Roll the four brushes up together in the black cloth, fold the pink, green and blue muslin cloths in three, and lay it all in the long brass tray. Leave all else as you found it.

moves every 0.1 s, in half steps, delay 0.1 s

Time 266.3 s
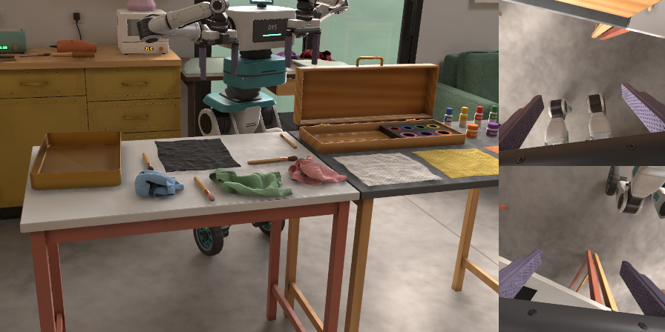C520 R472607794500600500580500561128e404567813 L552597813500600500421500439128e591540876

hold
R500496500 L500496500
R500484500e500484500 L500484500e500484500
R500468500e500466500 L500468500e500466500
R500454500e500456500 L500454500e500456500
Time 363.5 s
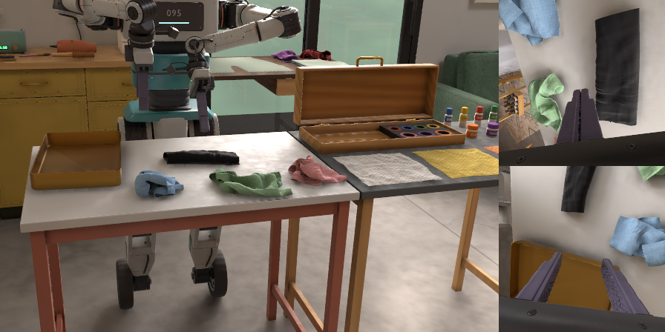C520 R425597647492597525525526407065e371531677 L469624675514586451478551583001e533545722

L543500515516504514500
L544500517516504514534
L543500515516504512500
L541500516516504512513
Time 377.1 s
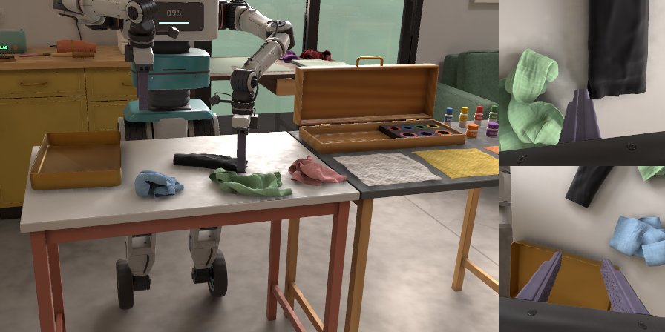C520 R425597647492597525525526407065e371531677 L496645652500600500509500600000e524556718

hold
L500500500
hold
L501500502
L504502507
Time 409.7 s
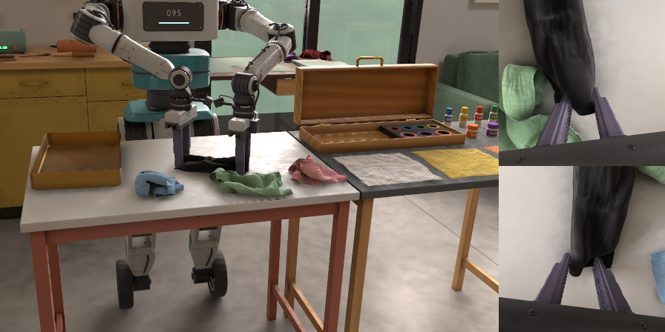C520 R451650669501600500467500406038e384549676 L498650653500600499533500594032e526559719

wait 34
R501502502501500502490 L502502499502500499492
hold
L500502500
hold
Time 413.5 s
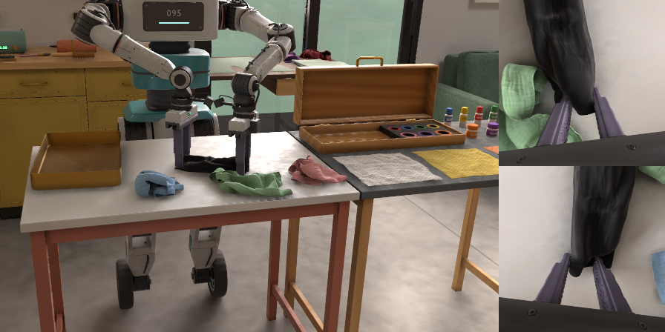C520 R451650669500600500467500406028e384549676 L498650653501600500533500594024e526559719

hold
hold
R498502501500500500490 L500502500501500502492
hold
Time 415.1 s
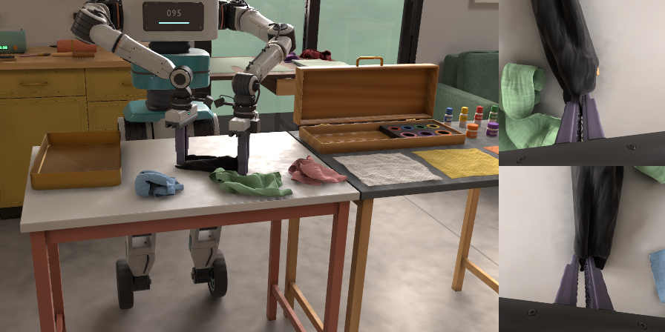C520 R451649669500600500467500406010e384548676 L498650653500600500533500594003e526559719

R501506502502500499495
hold
R501506502500500500500
hold
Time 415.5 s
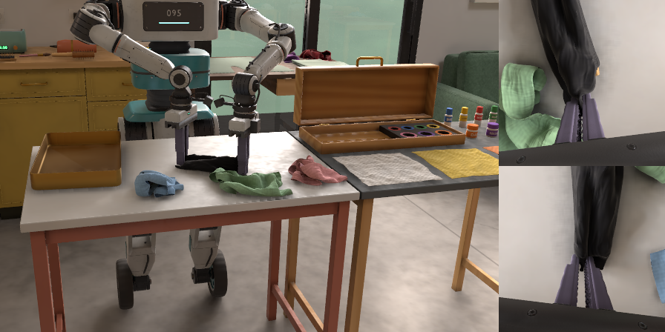C520 R451649669500600499467499406010e384548676 L498650653500600500533500594003e526559719

hold
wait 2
R501494502 L498490501
R499482502 L500478500
R501476502 L502472499
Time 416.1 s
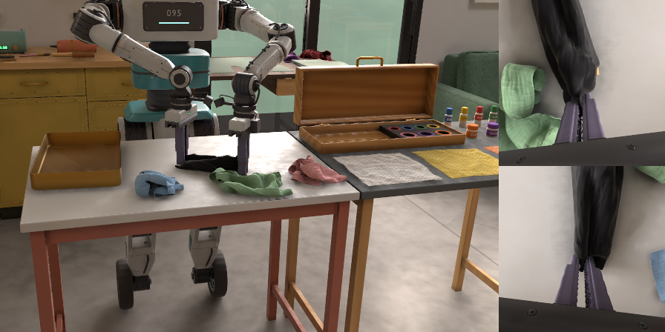C520 R451648669500600500467500406010e383547676 L498648653500600500533500594003e527558719

R501476502 L501476502e504478499
R501480502 L501482502e501480498
R500482500 L502484499e502490499
R500488500 L502490501
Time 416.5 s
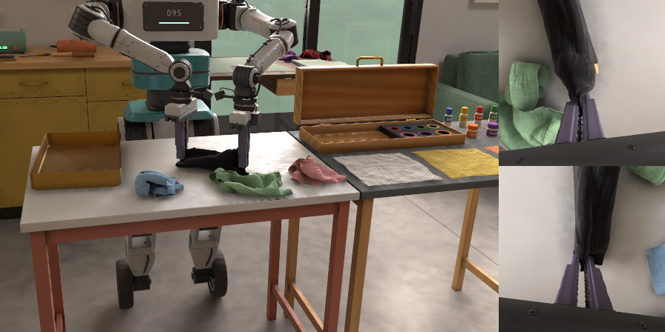C520 R451643669500600500467500406009e382545676 L498643654500600500533500594003e528554719

R501494502 L502494499
L500496500
hold
hold
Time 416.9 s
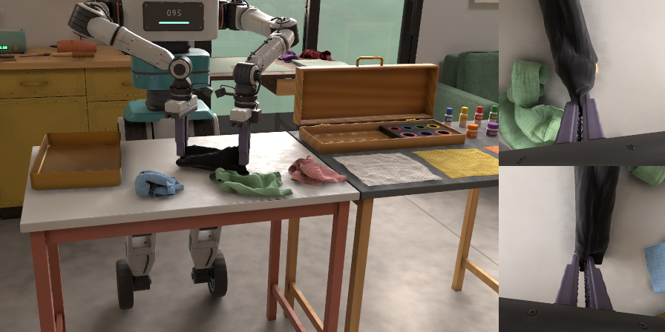C520 R451642670500600500467500406009e382544676 L498642654500600500533500594003e528554720

hold
hold
hold
hold
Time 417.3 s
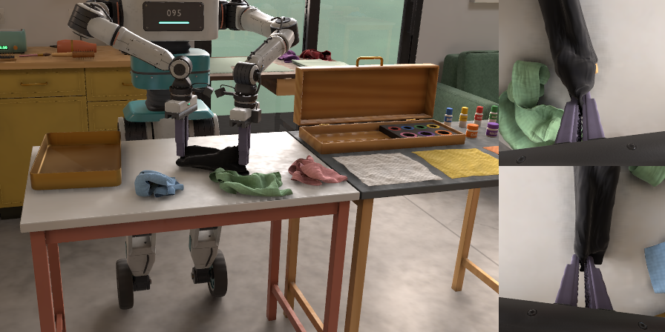C520 R451642670500600500467500406009e382544676 L498642654500600500533500594003e528554720

hold
R498484499500496500500 L500486506500494500500
R494470500500490500500 L499472513500490500500
R492466502500488500500 L498466517500488500500
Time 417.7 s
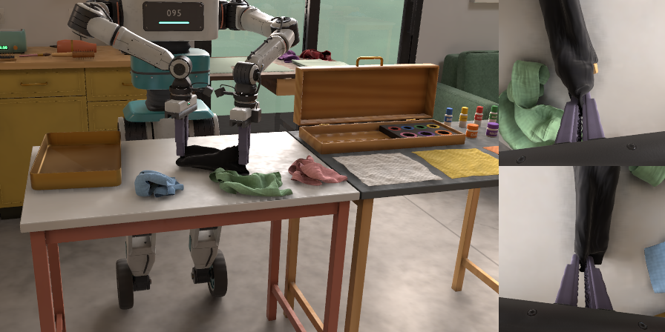C520 R450640669500600500469500405009e381542676 L498640654500600500530500595003e530552721

R492470502500488500500 L497470519502488501500
R492474500500488500500 L495474520502488501500
R489476499500488500500 L494476522502488499500
R488478501500484500500e488482501 L493476527500484500500
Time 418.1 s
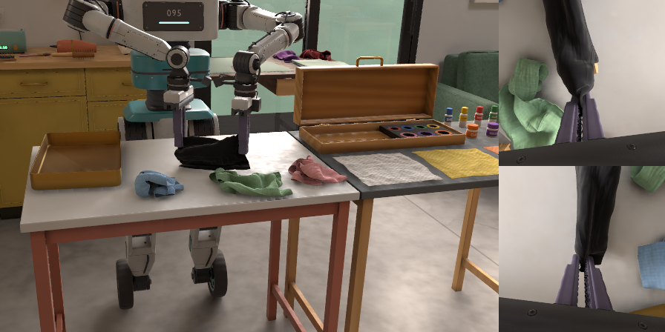C520 R448633670500600500480500402009e378539676 L497633659500600500521500598003e534549723

R485478500500480500500e488482501 L490478532500480500500
R485480498501480502500 L489482536500478500500
R483482498500480500500 L487482537502478499500
R485486498500480500500 L485484537502480501500
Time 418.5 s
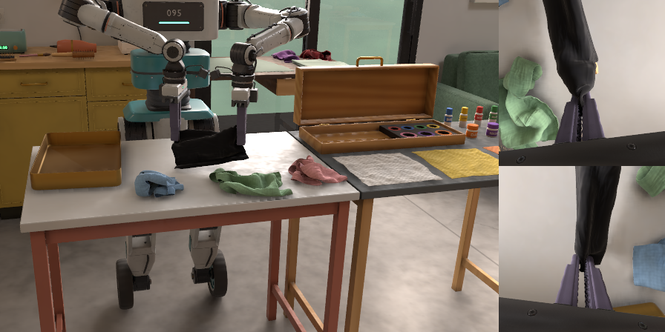C520 R445629670500600500495500400009e374536676 L495629667500600500505500600003e538545726

R485488498500480500500 L485488537501480502500
R489492499500482500500 L486492535500480500500e514484515
R491494498500484500500 L488494532502482499500
R489494499500484500500 L486496533502484499500
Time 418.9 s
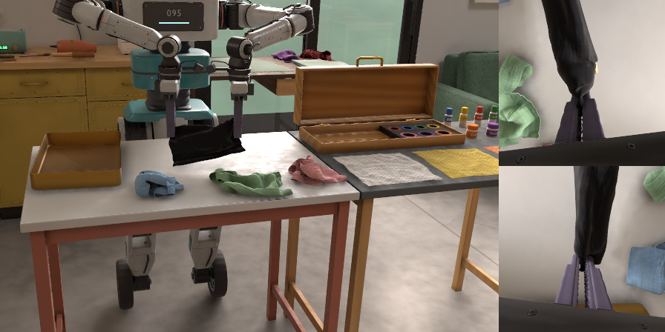C520 R442627669500600500509500400009e371535676 L492627675500600500490500599003e541543729

R491494496500484500500 L484496533500484500500
R493496498500484500500 L485496531501484502500
R493498498500486500500 L488496526501484502500
R493498498500486500500 L491498519502484499500
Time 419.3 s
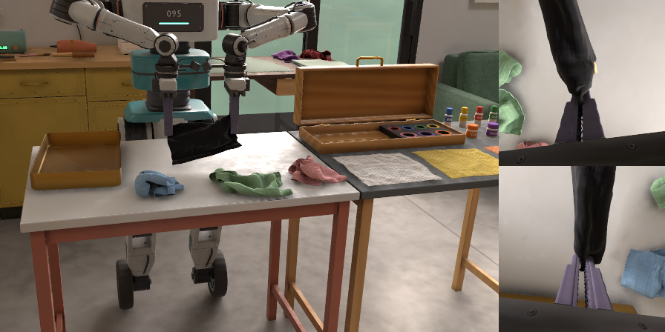C520 R440626669500600500520500402009e369535676 L489626681500600500479500598003e543542731

R496498499500486500500 L493498512502486499500
R498500501500490500500 L495500505500492500500
hold
L500500500
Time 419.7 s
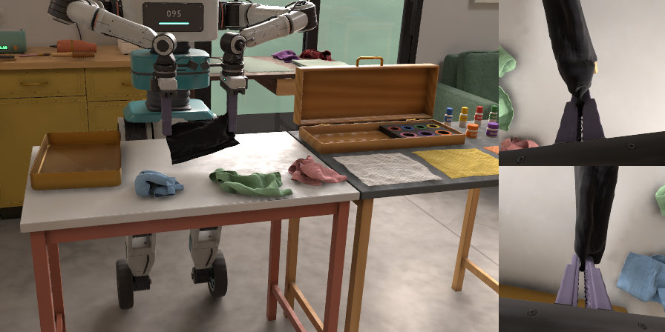C520 R439626668500600500529500404009e368535676 L488626683500600500471500596003e543542731

hold
hold
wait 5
R502518499 L500518500
R502538501 L498538501
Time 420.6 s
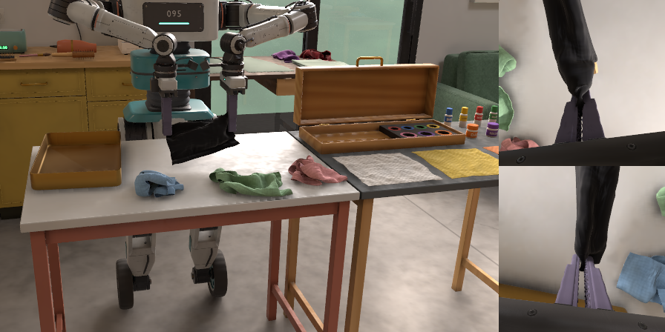C520 R440627669500600500529500404009e369536676 L488627683500600500471500596003e543543731

R501544502 L498544501
R500540500e510514497 L498540501
R501536502 L499538502
R501534504 L499536502
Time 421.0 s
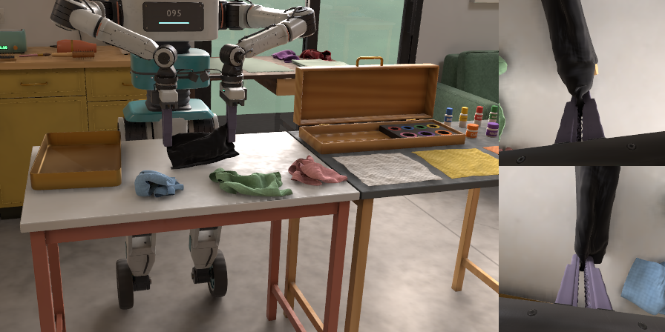C520 R440636669500600500529500404009e371540675 L488636683500600500472500596003e542547730

R500534506 L497534505
R498532509 L496530509
R497528513 L495528514
R496524518 L494524516
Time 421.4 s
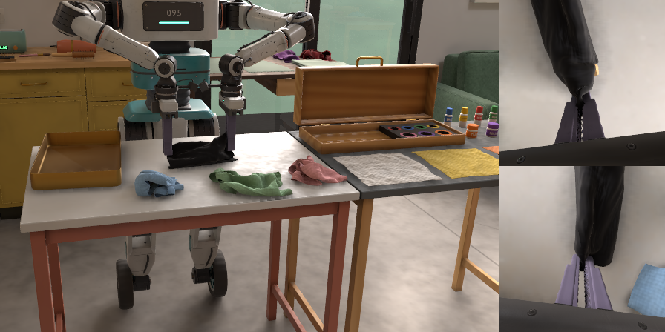C520 R439643671500600500529500404009e371544675 L487643685500600500471500596003e542551730

R495518520 L493518520
R493512520 L493512520e505498505
R494510522 L494508522
R494510522 L494506522
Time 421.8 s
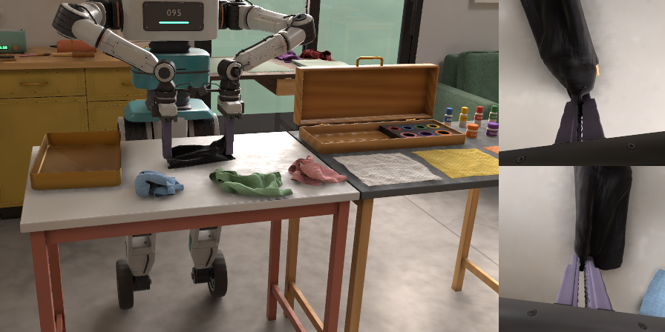C520 R438646675500600499529499404009e371545675 L485647690500600500471500596003e542552731

R492508523 L494506522
R494508522 L493506520
R495508522 L493506520
R495506520 L493504519
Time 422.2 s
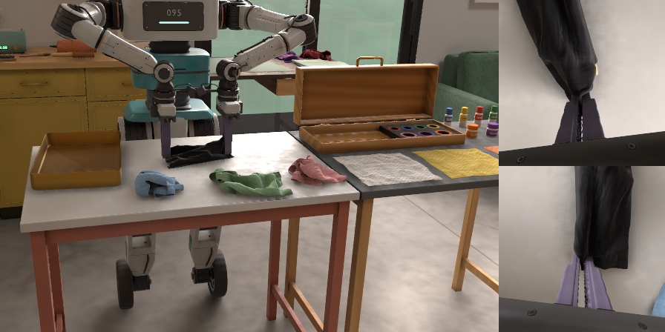C520 R437648680500600499529499404008e370545675 L484648694500600500471500596003e543553731

R495504520 L493504519
R494504516 L494504516
R497504513 L495504512
R498504509 L496502509
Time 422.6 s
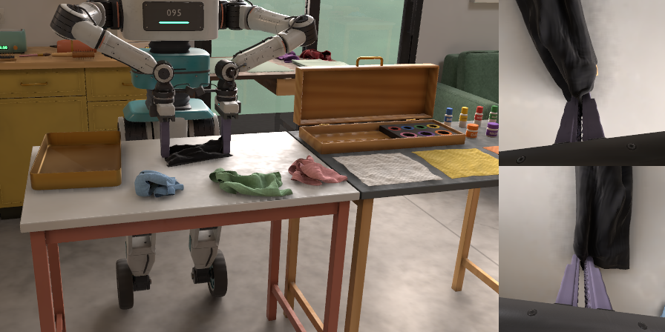C520 R435649684500600499529499404008e370545675 L483649698500600500471500596003e544553732

hold
R501502502
hold
hold
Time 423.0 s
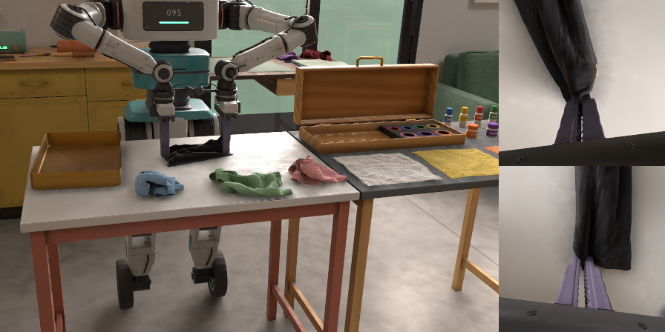C520 R435649684500600499529499404008e370546675 L483649699500600500471500596003e544553732

hold
R501502502502500499510 L500500500500500500510
R501502502502500499504 L500500500500500500509
hold
hold
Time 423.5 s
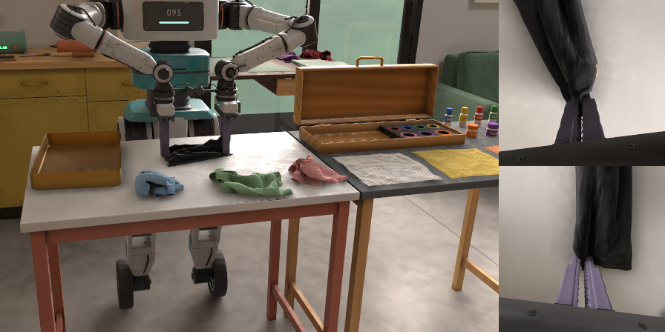C520 R435649684500600500529500404008e370546675 L483649699500600500472500596003e544553732

hold
R499500498500500500497
hold
hold
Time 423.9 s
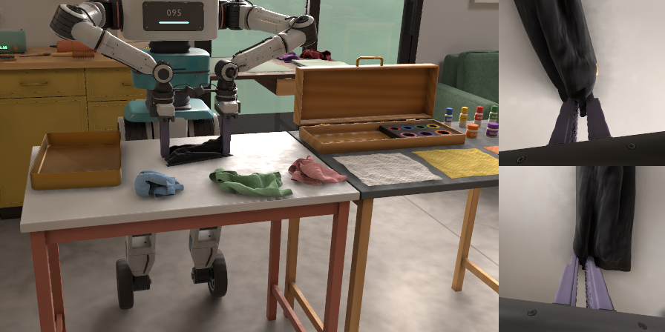C520 R435649684500600500529500404011e370546675 L483649699500600500471500596013e544553732

hold
hold
hold
hold
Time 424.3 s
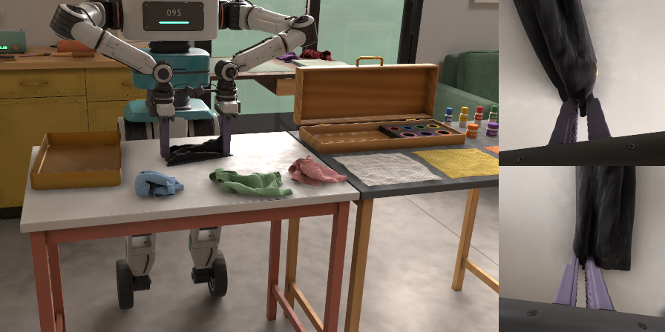C520 R435649684500600500529500404011e370546675 L483649699500600500471500596013e544553732

hold
hold
hold
hold
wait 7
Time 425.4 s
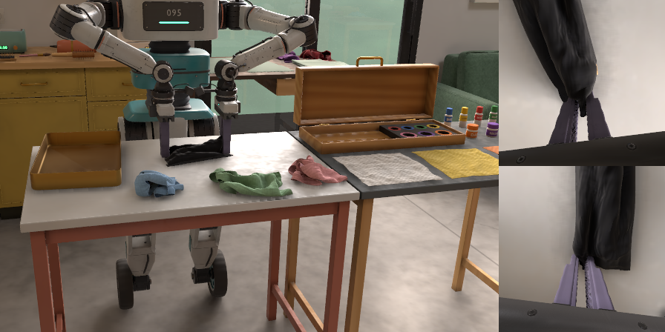C520 R435649684500600500529500404011e369546675 L483649699500600500471500596013e544553732

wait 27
R500502500500500500513 L500500500500500500512
hold
hold
hold
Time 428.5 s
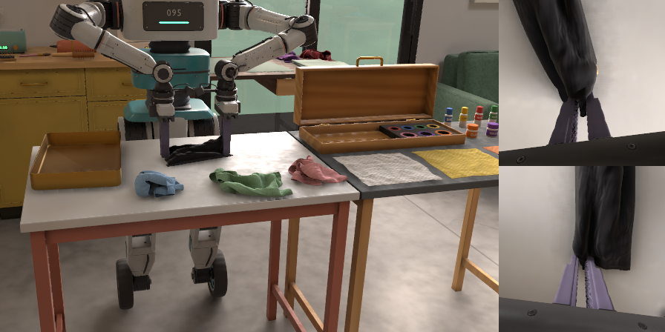C520 R435649684500600500529500404012e370546675 L483649699500600500471500596024e544553732

hold
hold
hold
hold
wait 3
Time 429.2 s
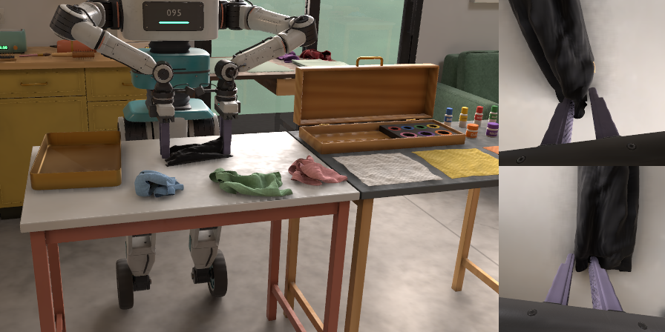C520 R435649684500600500529500404024e370546675 L483649699500600500471500596025e544553732

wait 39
R500500500500500500512 L500500500500500500512
hold
hold
hold
hold
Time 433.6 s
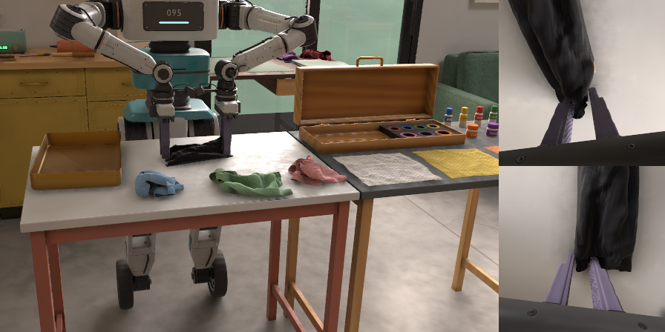C520 R435649684500600500529500404036e370546675 L483649699500600500471500596033e544553732

hold
R500500500500500500504 L500500500500500500504
hold
R500496500 L500496500
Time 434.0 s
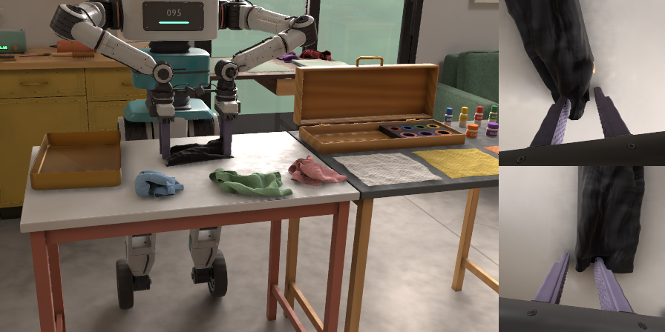C520 R435649684500600500529500404040e370546675 L483649699500600500471500596041e544553732

R500488500 L500488500
R496478499 L502478501
R493468498 L507468502
R493462498501500502504 L506462500500500500504
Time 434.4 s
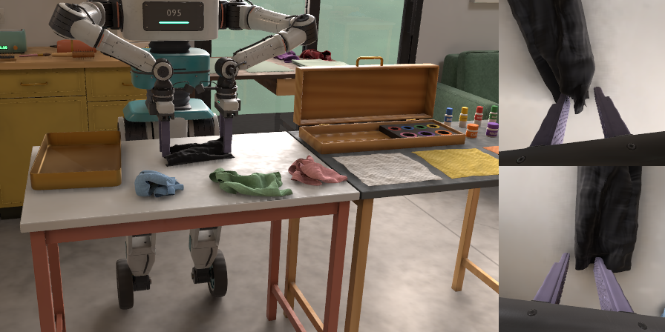C520 R435645684500600500529500404040e368543675 L483645699500600500471500596041e545551733

R493458498 L507458502e510472508
R493460498500500500500e486470504 L511462501
R495466495 L512466499
R497470490 L514468496
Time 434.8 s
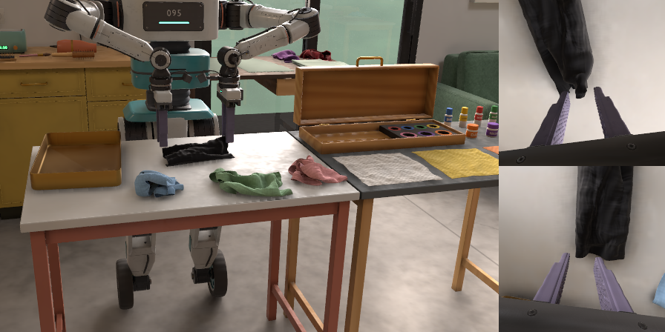C520 R433636683500600500529500404044e365537676 L485637699500600500471500596045e547546736

R498470486 L519470493
R499470482 L522470488
R499472480 L526472487
R501478481 L522478490
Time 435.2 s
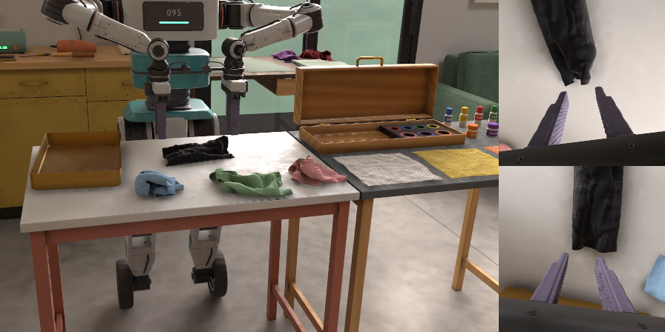C520 R433630680500600500529500404044e363534676 L490630697500600500471500596045e550543739

R501488489 L511488493
hold
L500500500
hold
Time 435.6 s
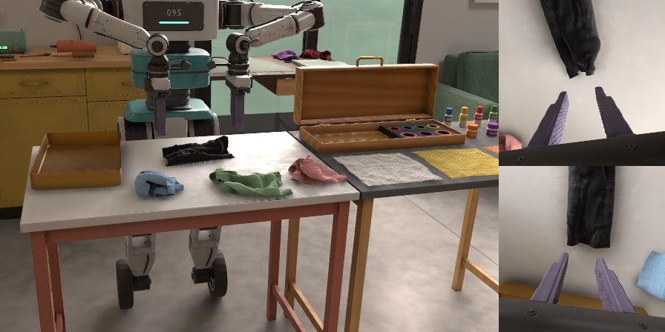C520 R433628678500600500529500404044e363534677 L492628696500600500471500596045e550542740

hold
R513514488500498500497 L491514490500498500495
R528526474500496500494 L484526479500496500490
R531530469 L482532478
R528528472500498500491 L482530478500498500485
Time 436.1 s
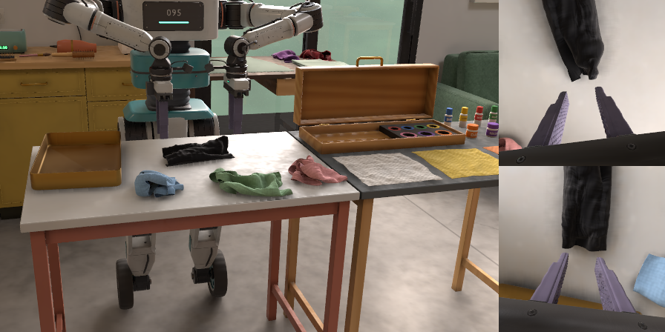C520 R437631675500600500530500405044e368537676 L490631693500600500470500595045e547545736

R525528477500496500500 L485528483498496501500
R520528480500496500497 L488526487498496501495
R513528486498496499500 L491528490500496500500
R508526492 L496526493
